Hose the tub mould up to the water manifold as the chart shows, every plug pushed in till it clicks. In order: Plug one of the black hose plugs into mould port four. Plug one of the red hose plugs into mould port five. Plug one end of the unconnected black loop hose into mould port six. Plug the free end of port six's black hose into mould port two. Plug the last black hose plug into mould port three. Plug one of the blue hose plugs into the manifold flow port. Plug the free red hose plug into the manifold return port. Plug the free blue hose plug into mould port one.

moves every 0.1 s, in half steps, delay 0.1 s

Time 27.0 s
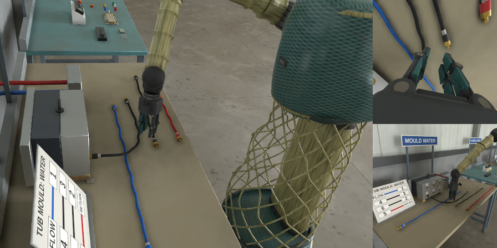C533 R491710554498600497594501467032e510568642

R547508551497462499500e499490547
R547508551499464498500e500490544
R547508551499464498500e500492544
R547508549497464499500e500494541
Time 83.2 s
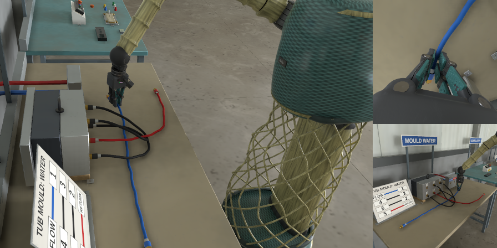C533 R446716612493600506430499429012e510567663

R495482512502464499500e504496535
R496484514502464499500e504498535
R496484514501464502500e505498536
R495486515501464502500
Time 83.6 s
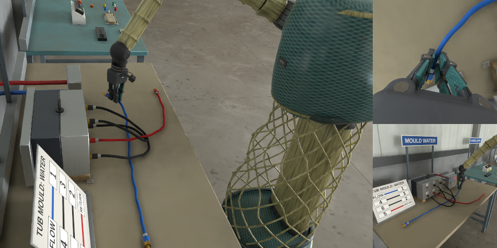C533 R445712615492600504452500412012e510567670

R495486516500464500500
R493486516500464500500
R490488515500464500500
R487490514502464499500
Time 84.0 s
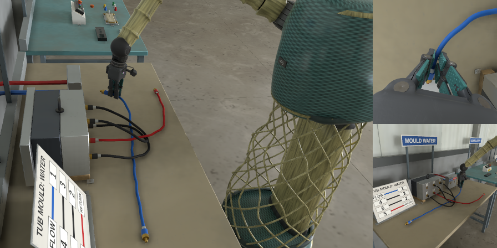C533 R443709619490600502478500403012e511567678

R486490512502464499500e501516534
R484492509500466500500e500518532
R482496508500466500500e500520528
R480500505501464502500e497522520
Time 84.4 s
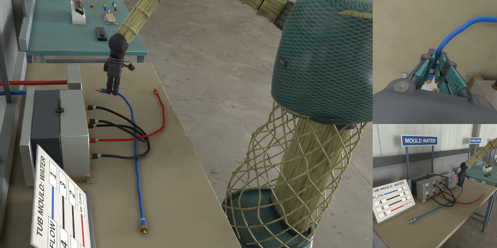C533 R440707621491600500505500400012e511571685

R478500501501466502500e497522515
R476502495500474500500
R473504492500482500500
R475506493
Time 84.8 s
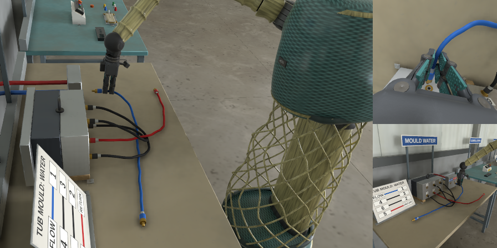C533 R435708621491600498527500404012e510577686

R480506493
hold
hold
R500498500
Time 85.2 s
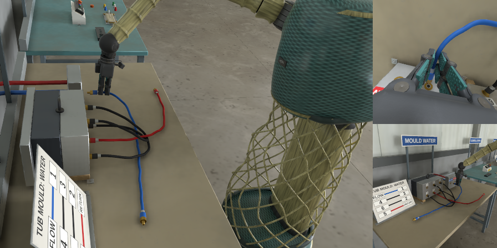C533 R431709620491600498529500404012e509579685

hold
hold
R502500499500498500500
R502498499
